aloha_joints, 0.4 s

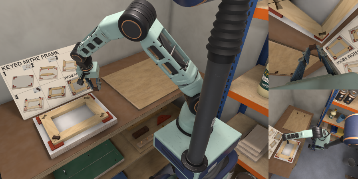R joints -55 34 -32 98 -7 43 73, 552 189 120, 31 -25 -91, 63 77 0, 29. Torso joints 358. Base. Camera -281 518 732, 65 -46 -60, -60 -80 -4
[-0.952, 0.591, -0.554, 1.712, -0.125, 0.752, 1.275, 0.21, 0.358, 0.000, 0.000, 0.000]

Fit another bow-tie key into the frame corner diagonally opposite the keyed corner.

[-0.979, 0.724, -0.540, 1.511, -0.075, 0.878, 1.393, 0.14, 0.358, 0.000, 0.000, 0.000]
